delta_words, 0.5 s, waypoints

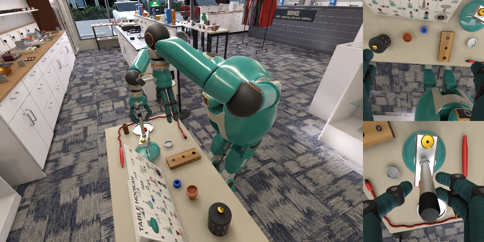R -238 530 771, -1 100 -1, -98 -1 -20, 30, tips 0 -24 146, 12 24 147, -12 22 146. L -73 324 545, 0 100 0, -40 0 92, 126, tips 0 75 145, 12 -74 147, -12 -74 147. Base. Camera 818, -2 58 81, 100 4 0

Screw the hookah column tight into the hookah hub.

R left 2 away 1 tipaway 1 ccw 66 open 1t500500500i500500500m500501500 L down 1 tipaway 0 B500500500
